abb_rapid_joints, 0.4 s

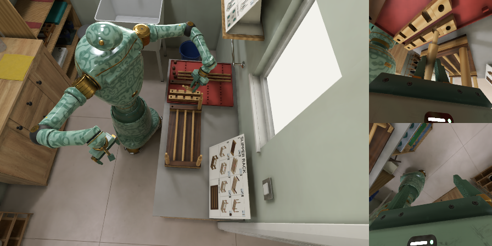R joints 140 76 -108 106 159 -139 84, 404 -424 310, 0 0 -100, 0 -100 0, 110. L joints 88 58 -84 95 145 -90 131, 476 227 137, -16 -56 -81, 96 -28 0, 22. Torso joints 301. Base. Camera 849 -488 1297, -21 37 -90, 83 56 3
T_ROB_R: MoveAbsJ [139.6,76.2,-107.9,105.9,159.1,-139.2,84.1], vmax, fine, tool0;
T_ROB_R: g_MoveTo 110.0;
T_ROB_L: MoveAbsJ [87.6,57.9,-84.3,94.5,144.7,-90.4,131.4], vmax, fine, tool0;
T_ROB_L: g_MoveTo 22.2;
Set_torso [301.3];
Set_base [0.0,0.0,0.0];

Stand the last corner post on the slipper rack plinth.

T_ROB_L: MoveAbsJ [79.5,62.3,-80.1,106.3,143.8,-68.9,131.6], vmax, fine, tool0;
T_ROB_L: g_MoveTo 0.0;
Set_base [-0.1,0.1,0.0];
